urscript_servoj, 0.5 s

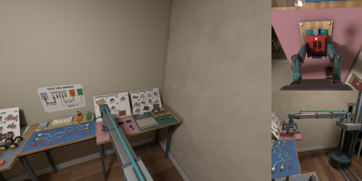R joints -7 90 241 235 1 -89 98, 979 122 851, 0 1 -100, 100 0 0, 57. Torso joints 596. Base. Camera 42 138 1623, 87 -32 -38, -34 -94 0
servoj([-0.1284, 1.5630, 0.241, 0.235, 0.0088, -1.5586, 1.7030])
rq_move(103)
set_torso([0.596])
set_base([0.000, 0.000, 0.0000])

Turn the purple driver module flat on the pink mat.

servoj([-0.1279, 1.5709, 0.242, 0.235, 0.0090, -1.5695, 1.7030])
rq_move(84)
set_base([0.000, 0.000, -0.0001])
